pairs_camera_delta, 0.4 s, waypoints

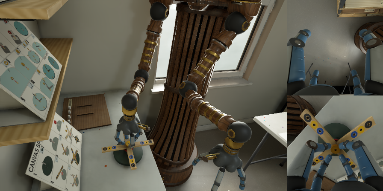R -88 265 978, -7 83 55, -93 14 -33, 44, tips 0 -31 179, 31 -1 178, 1 32 179, -31 1 179. L 352 378 806, -7 83 55, -85 -33 40, 195, tips 0 110 179, 110 0 179, 0 -110 179, -110 0 179. Base. Camera 869, 7 -83 -55

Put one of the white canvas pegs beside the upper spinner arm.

R: position x=-121 y=-67 z=+57 rotation rx=+0.3 ry=-4.5 rz=-3.2 grip=+1 thumb thumb_x=+0 thumb_y=-1 thumb_z=+0 index index_x=+0 index_y=+1 index_z=+0 middle middle_x=-1 middle_y=+0 middle_z=+0 ring ring_x=-1 ring_y=+0 ring_z=+0 | L: position x=+0 y=+0 z=+0 rotation rx=-0.1 ry=+0.0 rz=+0.0 | base forward=+0 left=+0 turn_left=+0.0
